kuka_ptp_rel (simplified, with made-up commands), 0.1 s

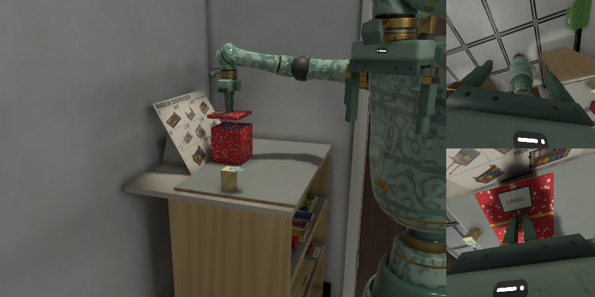R joints 94 66 -72 64 129 -128 75, 500 -561 221, 0 1 -100, -54 -84 -1, 12. L joints 143 72 -104 110 -126 146 -168, 379 379 368, 1 0 -100, 50 -86 0, 110. Torso joints 316. Base. Camera 700 948 502, -11 -95 -28, -99 12 -3

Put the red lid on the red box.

R: PTP_REL {A1 -0.62, A2 -0.79, A3 0.32, A4 -2.01, A5 -1.22, A6 1.09, A7 -1.94}
R: GRIP(0.0)
